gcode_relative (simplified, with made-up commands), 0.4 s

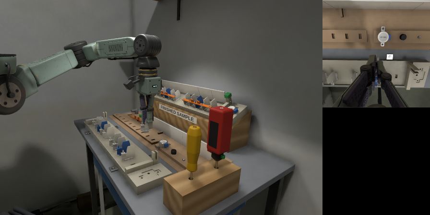R 637 -147 126, 1 0 -100, -7 -100 0, 1. Base. Camera 276 -689 339, 59 76 -26, 79 -61 1

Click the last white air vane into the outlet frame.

G91 G1 X-67.8 Y-50.9 Z-13.9 A0.0 B0.1 C-0.5 S0.0
